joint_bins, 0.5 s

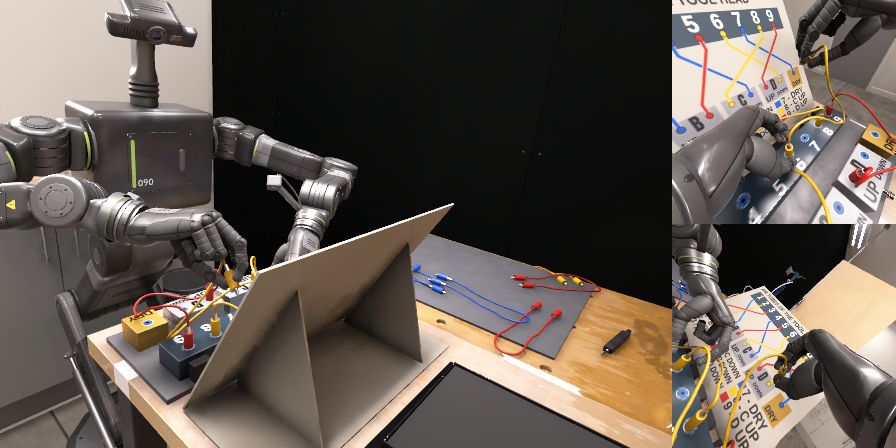R joints 76 61 -69 110 62 -23 12, 576 -162 1036, 56 31 -77, 53 58 62, 6, tips 15 34 124, 23 54 125, 6 58 125, -10 43 56, -22 42 51. L joints 79 30 -79 93 82 -43 42, 521 -45 937, -24 -53 -81, -88 47 -5, 29, tips 15 -25 125, 24 -68 126, 6 -70 125, -10 -40 66, -22 -40 58. Torso joints 258. Base. Camera 1001 -469 1292, -59 74 -32, 76 64 8

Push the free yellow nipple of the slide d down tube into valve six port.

143 137 129 145 185 75 147 0 128 130 127 127 127 128 128 127 127 128 128 128 128 128 128 151 141 135 162 90 117 164 70 128 127 128 128 128 128 128 130 128 128 128 128 128 129 129 128 128 128 128
